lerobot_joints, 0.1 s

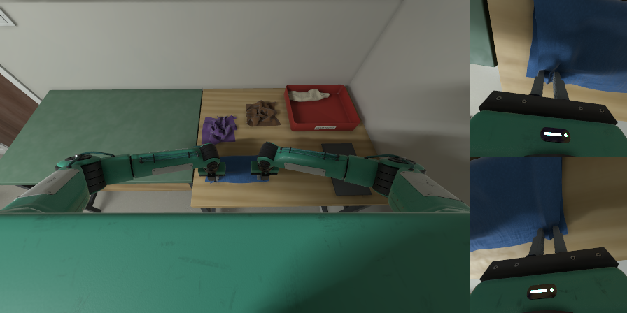R joints 44 31 -87 93 49 -73 68, 468 -124 16, 0 0 -100, 0 -100 0, 18. L joints 45 28 -89 92 49 -73 71, 463 97 15, -1 1 -100, 1 -100 -1, 18. Torso joints 822. Base. Head 0 60. Camera 122 0 815, 50 0 -87, 0 -100 0
{"right_j1.pos": 44.4, "right_j2.pos": 31.1, "right_j3.pos": -87.1, "right_j4.pos": 92.9, "right_j5.pos": 48.6, "right_j6.pos": -72.6, "right_j7.pos": 67.7, "right_grip.pos": 17, "left_j1.pos": 45.4, "left_j2.pos": 27.9, "left_j3.pos": -89.0, "left_j4.pos": 92.0, "left_j5.pos": 48.7, "left_j6.pos": -73.2, "left_j7.pos": 70.6, "left_grip.pos": 17, "t1.pos": 821.5, "forward.pos": 0.0, "left.pos": 0.0, "turn_left.pos": 0.0, "pan.pos": 0.0, "tilt.pos": 59.9}

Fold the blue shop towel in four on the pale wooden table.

{"right_j1.pos": 44.3, "right_j2.pos": 31.5, "right_j3.pos": -87.1, "right_j4.pos": 92.9, "right_j5.pos": 48.7, "right_j6.pos": -72.3, "right_j7.pos": 67.3, "right_grip.pos": 22, "left_j1.pos": 45.3, "left_j2.pos": 28.5, "left_j3.pos": -89.0, "left_j4.pos": 92.2, "left_j5.pos": 48.8, "left_j6.pos": -73.1, "left_j7.pos": 70.3, "left_grip.pos": 22, "t1.pos": 821.5, "forward.pos": -0.1, "left.pos": 0.0, "turn_left.pos": 0.0, "pan.pos": 0.0, "tilt.pos": 60.0}
